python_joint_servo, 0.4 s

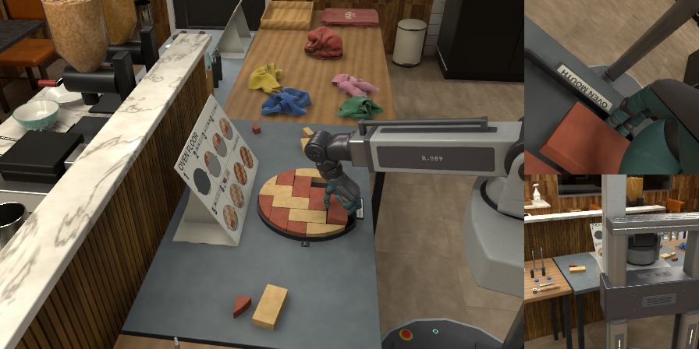R joints 8 74 25 -9 -98 160, 468 -93 845, 20 5 -98, -96 -22 -20, 49, tips 15 14 122, 24 78 123, 6 78 123, -8 29 64, -17 31 56. Torso joints 700. Base. Camera 277 969 1745, 31 -75 -59, -93 -37 -2
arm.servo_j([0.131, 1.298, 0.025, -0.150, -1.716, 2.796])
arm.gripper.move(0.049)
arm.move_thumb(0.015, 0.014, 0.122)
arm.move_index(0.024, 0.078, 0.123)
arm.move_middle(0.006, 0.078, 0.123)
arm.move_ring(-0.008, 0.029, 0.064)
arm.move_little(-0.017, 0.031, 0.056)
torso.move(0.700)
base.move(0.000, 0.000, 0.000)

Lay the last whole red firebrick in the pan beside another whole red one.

arm.servo_j([0.138, 1.278, 0.011, -0.127, -1.624, 2.795])
arm.gripper.move(0.035)
arm.move_thumb(0.016, 0.033, 0.118)
arm.move_index(0.023, 0.068, 0.122)
arm.move_middle(0.006, 0.068, 0.121)
arm.move_ring(-0.008, 0.029, 0.063)
arm.move_little(-0.016, 0.031, 0.057)
